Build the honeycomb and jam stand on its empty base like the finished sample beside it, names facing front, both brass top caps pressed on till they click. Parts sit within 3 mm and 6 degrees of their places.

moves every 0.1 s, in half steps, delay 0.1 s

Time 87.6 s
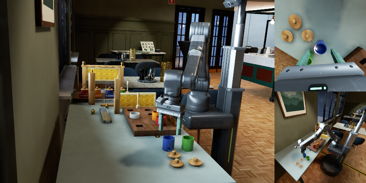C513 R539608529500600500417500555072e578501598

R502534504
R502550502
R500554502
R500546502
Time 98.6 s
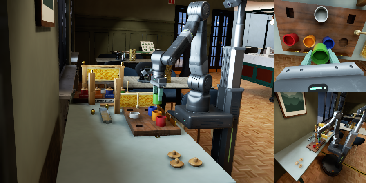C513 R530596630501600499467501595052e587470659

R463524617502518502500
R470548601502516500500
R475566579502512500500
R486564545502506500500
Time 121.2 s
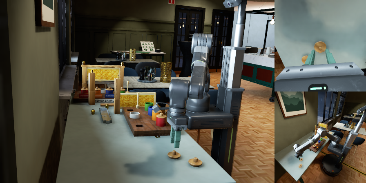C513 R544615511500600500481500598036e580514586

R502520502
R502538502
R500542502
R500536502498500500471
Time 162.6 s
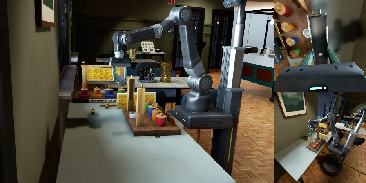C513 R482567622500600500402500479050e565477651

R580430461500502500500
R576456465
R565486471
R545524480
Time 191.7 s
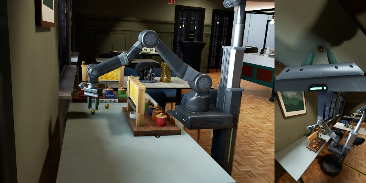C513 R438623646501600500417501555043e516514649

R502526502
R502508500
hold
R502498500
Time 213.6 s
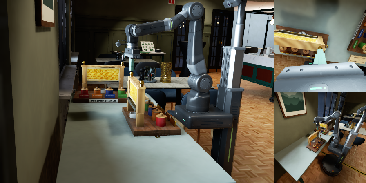C513 R494561651500600500456500590000e580471664

hold
R508476500500502502500
R520452497498506504540
R555452488496510508540
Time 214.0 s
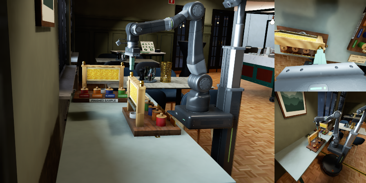C513 R495557651499600500457500590000e581470664

R587464482495514512540
R611484477495520516540
R619506475495522516540
R615522477495520516540
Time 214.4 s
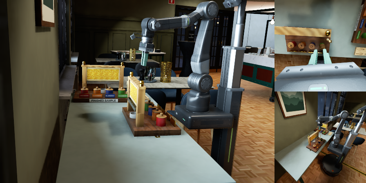C513 R518552646487599497470499596040e610468676

R603532478495518514540
R573538485496512508540
R538538494498506504531
R514524497
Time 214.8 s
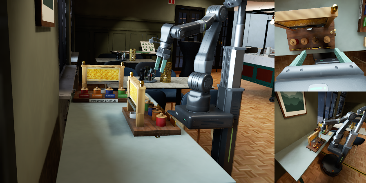C513 R534559643480598496479500598109e621471688

hold
hold
hold
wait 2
R496500498
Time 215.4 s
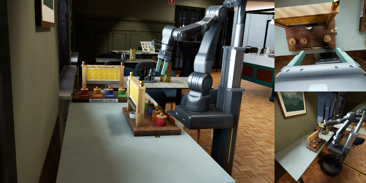C513 R535561643479598496480500598110e622471689

hold
hold
hold
hold
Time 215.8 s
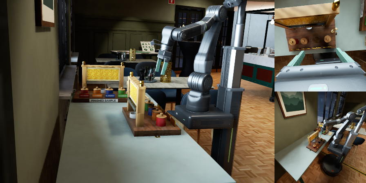C513 R535561643479598496480500598110e621471689

hold
hold
hold
hold
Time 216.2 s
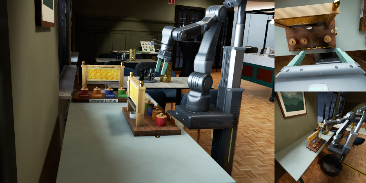C513 R535561643479598496480500598110e621471689

hold
hold
hold
hold
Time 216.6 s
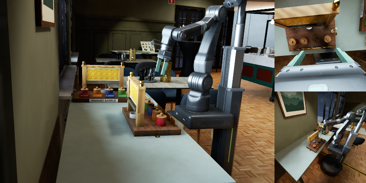C513 R535561643479598496480500598110e621471689

done
